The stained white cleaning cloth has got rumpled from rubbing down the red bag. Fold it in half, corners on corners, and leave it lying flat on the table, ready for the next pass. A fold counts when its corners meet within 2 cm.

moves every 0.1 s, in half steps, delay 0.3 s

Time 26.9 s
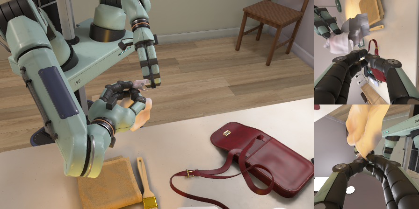C540 R484628417527514595404495528000t500492677i515507679m485506678e420579416 L499639445523559422505579561000t500507676i515494678m485494678e470533558

hold
hold
hold
hold
hold
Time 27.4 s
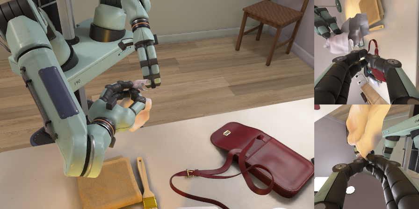C540 R484628417527514595404495528000t500492677i515507679m485506678e420579416 L499639445523559422505579561000t500507676i515494678m485494678e470533558

hold
hold
hold
hold
hold
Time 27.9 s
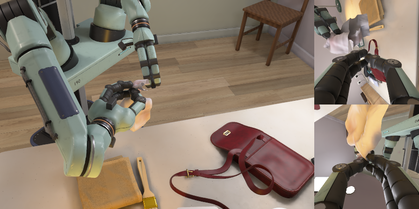C540 R484628417527514595404495528000t500492677i515507679m485506678e420579416 L499639445523559422505579561000t500507676i515494678m485494678e470533558

hold
hold
hold
hold
hold
hold
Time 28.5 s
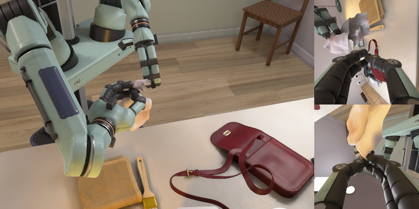C540 R484628417527514595404495528000t500492677i515507679m485506678e420579416 L499639445523559422505579561000t500507676i515494678m485494678e470533558

hold
hold
hold
hold
hold
hold
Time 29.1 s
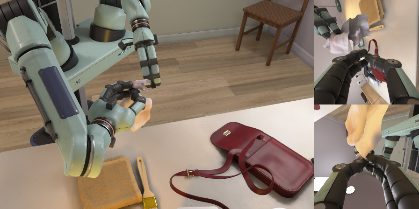C540 R484628417527514595404495528000t500492677i515507679m485506678e420579416 L499639445523559422505579561000t500507676i515494678m485494678e470533558

hold
hold
hold
L504496502497498508500t500502500i500498500m500498500
L506494503494498519500t500510501i500490501m500490501
L511490505489496525500t500514500i500488500m500489500e561504527
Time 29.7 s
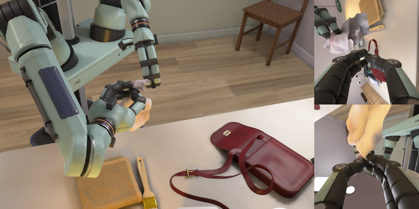C540 R484628417527514595404495528000t500492677i515507679m485506678e420579416 L499639445523559422505579561000t500507676i515494678m485494678e470533558

L511488507485496528500t500519500i500481500m500481500e566506531
L509488505485496530500t500514500m500485500
L511488505486496532500t500509500
L513488505486496532500
L511488507486496532500
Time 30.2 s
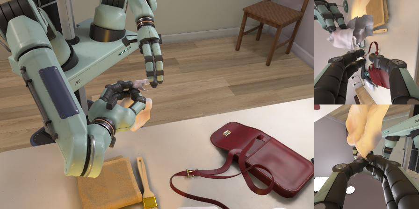C540 R484628417527514595404495528000t500492677i515507679m485506678e420579416 L500637446516556419490583555015t500520677i515483678m485483678e480534562

L511488507484498532500i500499500
L511488505484498534500
L511490505488498534500
L508490503492500533500
L506490501494504535500
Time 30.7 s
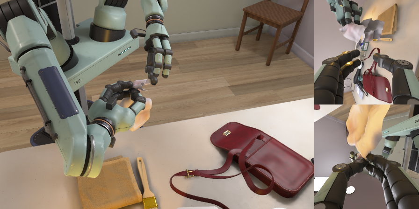C540 R483628417527514595404495528000t500492677i515507679m485506678e420579416 L503634447505548412465583543034t500529677i515473678m485473678e498538571

L506492499496506533500
L506492499499506530500
L504492498501508528500
L504492498503510526500
L506496497503510526500
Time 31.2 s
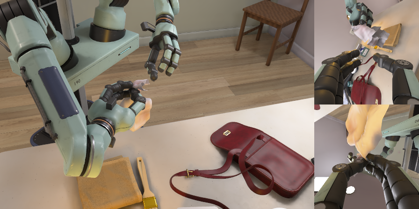C540 R484628417527514595404495528000t500492677i515507679m485506678e420579416 L505631447491541409441571538034t500529677i515473678m485473678e516548580

L506494495503508526500
L506492495501508528500
L506490495501510530500
L506490497502510532500e560634513
L504490498504512532500e540612501
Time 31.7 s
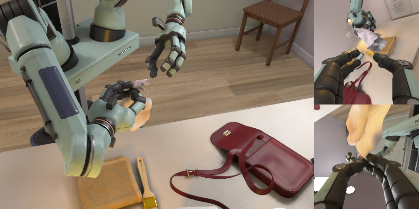C540 R484628417527514595404495528000t500492677i515507679m485506678e420579416 L505629447476540412428554544034t500529677i515472678m485473678e536569590

L502490496504514538500e531610490
L503490494505516544500
L505490493505514546500
L503490494505514542500
L502492496504512534500
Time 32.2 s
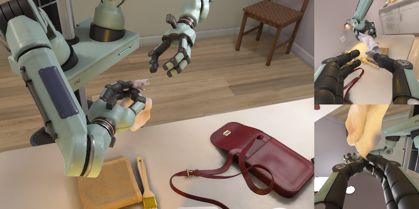C540 R483628417527514595404495528000t500492677i515507679m485506678e420579416 L506627446457533416421530553034t500529677i515472678m485473678e550601592

L502494498501508524500
L500496498499504512500
hold
hold
hold
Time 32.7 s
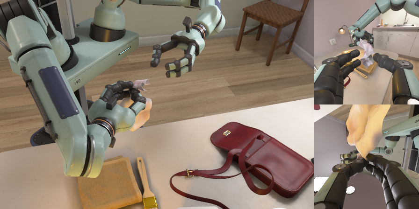C540 R484628417527514595404495528000t500492677i515507679m485506678e420579416 L507624445439518423422501562034t500529677i515472678m485472678e553622587

L499500492508504503500t500498500i500502500m500503500
L496500482517512506500i500501500m500501500
L493500473525518509500t500494499i500504499m500505499
L492502467529522511500t500499500i500501500m500502500
R500498500 L490502463531524511500m500501500
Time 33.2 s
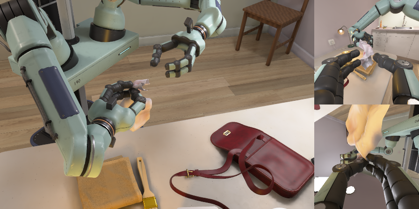C540 R484628417527514595404495528000t500492677i515507679m485506678e420579416 L507624444438518424422499563034t500529677i515473678m485473678e553622585

L490500463531524511500t500494498i500505499m500505499
L490500465529524509500t500499500i500501500m500502500
L488502469527522509500t500499500i500501500
L487502471525518509500t500496499i500504499m500504499
L483504476519514506500t500501500i500500501m500499500
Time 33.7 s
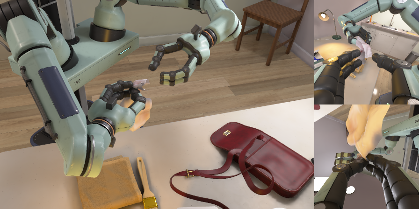C540 R484628417527514595404495528000t500492677i515507679m485506678e420579416 L505624437424527441436477573028t500526676i515475678m485476678e547614563

L478504480513510505500t500501501i500500501
L474508485i500499501
L475510489504502500500
L475508493
L477506495500500500500
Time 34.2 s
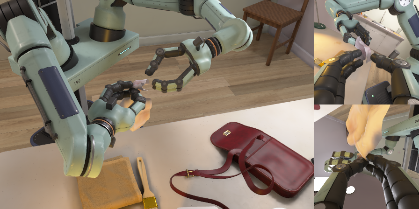C540 R484628417527514595404495528000t500492677i515507679m485506678e420579416 L500625430413532462451456576022t500523676i515477678m485479678e536610541

L481506496e502510504
L488504497e502510504
L494502499e502508498
Le500500502
hold
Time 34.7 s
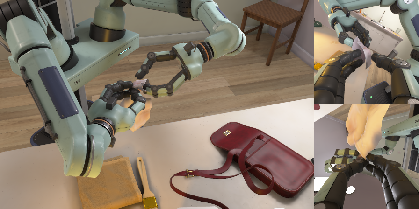C540 R484628417527514595404495528000t500492677i515507679m485506678e420579416 L494627428412532464452455575024t500524677i515477678m485478678e535611539

hold
hold
hold
hold
Lt500497500i500503500m500501500
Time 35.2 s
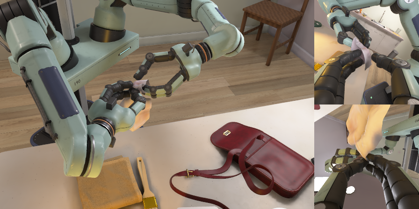C540 R484628417527514595404495528000t500492677i515507679m485506678e420579416 L493628427412532464452455575024t500524677i515477678m485477678e535612539

Lt500494500i500506500m500504500
hold
Lt500494500i500506500m500504500
Lt500495500i500506500m500504500
Lt500495500i500506500m500504500
Lt500495500i500506500m500504501
Lt500495500i500506500m500504501
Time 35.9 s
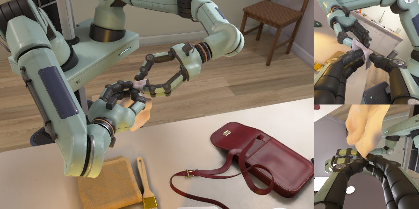C540 R484628417527514595404495528000t500492677i515507679m485506678e420579416 L493628427412532464452455575012t500517677i515484678m485481678e535612539

Lt500495500i500506500m500505500
Lt500494500i500506500m500506500
Lt500494500i500506500m500506500
Lt500495500m500506500
Lm500506499
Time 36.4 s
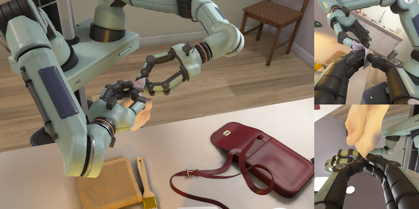C540 R484628417527514595404495528000t500492677i515507679m485506678e420579416 L493628427412532464452455575000t500510677i515492679m485487678e535612539

Lt500496498i500505498m500503499
Lt500487494i500511495m500509496
Lt500480490i500517492m500515493
Lt500476487i500521490m500518491
hold
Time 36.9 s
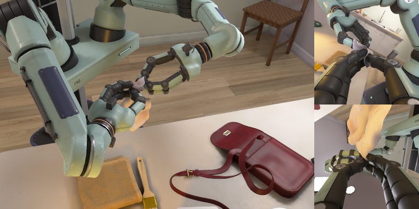C540 R484628417527514595404495528000t500492677i515507679m485506678e420579416 L493628427412532464452455575000t500508678i515493680m485492679e535612539

Li500520490
hold
hold
hold
hold
